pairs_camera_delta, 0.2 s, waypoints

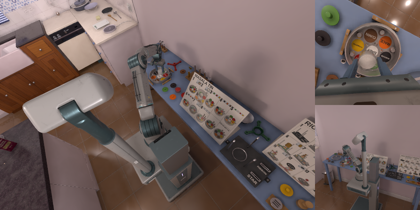R 23 -319 1316, 17 55 82, -88 -29 38, 52. Base. Camera 993, -18 -55 -82

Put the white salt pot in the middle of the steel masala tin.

position x=-14 y=-2 z=+10 rotation rx=+0.2 ry=-0.1 rz=+0.0 grip=-11 | base forward=+0 left=+0 turn_left=+0.0
